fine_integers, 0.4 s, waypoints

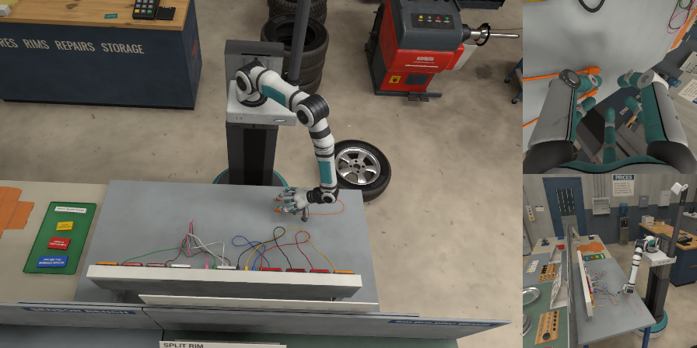R 421 176 924, -13 -76 -64, -67 -41 62, 49, tips 0 -33 146, 31 -10 146, 19 26 147, -19 26 146, -31 -10 147. Base. Camera 1224 49 2393, -55 1 -84, -4 100 4
42117,17553,92441,20980,-8844,2389,4947,0,-3290,14644,3113,-1049,14639,1944,2617,14652,-1925,2644,14633,-3144,-986,14653,0,0,0

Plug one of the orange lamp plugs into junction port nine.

43094,15175,89132,20989,-8830,2412,4793,0,-3279,14640,3013,-949,14639,1844,2517,14652,-1903,2634,14610,-2944,-986,14653,13,-53,0
